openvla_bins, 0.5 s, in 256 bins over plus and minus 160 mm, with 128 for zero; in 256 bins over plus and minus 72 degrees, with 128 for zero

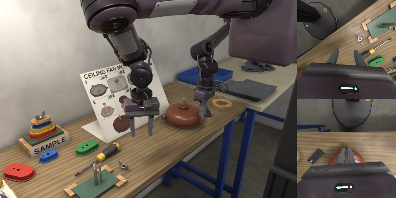R 240 63 1084, 0 91 41, -62 32 -71, 8. L -23 114 837, -1 91 41, -99 6 -15, 49. Base. Camera 577, 1 -91 -41

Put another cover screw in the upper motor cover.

128 144 135 128 128 128 0 128 128 128 128 128 128 113 128 128 128
